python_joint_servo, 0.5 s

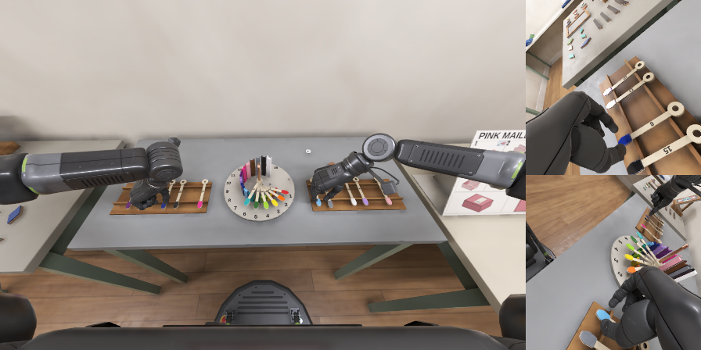R joints 96 59 -111 107 121 -51 -64, 389 -191 899, 0 0 -100, -9 100 0, 9, tips 15 30 124, 15 64 125, 6 43 74, -10 40 66, -22 39 60. L joints 92 55 -108 118 67 -109 155, 381 330 899, 0 0 -100, 2 -100 0, 9, tips 15 -30 124, 15 -64 126, 7 -44 74, -9 -40 66, -22 -39 60. Torso joints 303. Base. Head 0 49. Camera 86 0 1389, 63 0 -77, 0 -100 0
right.servo_j([1.675, 1.028, -1.945, 1.865, 2.119, -0.884, -1.121])
right.gripper.move(0.009)
right.move_thumb(0.015, 0.030, 0.124)
right.move_index(0.015, 0.064, 0.125)
right.move_middle(0.006, 0.043, 0.074)
right.move_ring(-0.010, 0.040, 0.066)
right.move_little(-0.022, 0.039, 0.060)
left.servo_j([1.611, 0.957, -1.878, 2.064, 1.166, -1.895, 2.711])
left.gripper.move(0.009)
left.move_thumb(0.015, -0.030, 0.124)
left.move_index(0.015, -0.064, 0.126)
left.move_middle(0.007, -0.044, 0.074)
left.move_ring(-0.009, -0.040, 0.066)
left.move_little(-0.022, -0.039, 0.060)
torso.move(0.303)
base.move(0.000, 0.000, 0.000)
head.move(-0.003, 0.849)

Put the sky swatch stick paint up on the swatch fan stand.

right.servo_j([1.674, 1.019, -1.946, 1.863, 2.114, -0.879, -1.115])
right.move_middle(0.007, 0.043, 0.074)
right.move_ring(-0.010, 0.040, 0.065)
right.move_little(-0.021, 0.039, 0.059)
left.move_index(0.015, -0.064, 0.125)
left.move_ring(-0.010, -0.040, 0.065)
left.move_little(-0.021, -0.038, 0.059)
head.move(-0.002, 0.846)
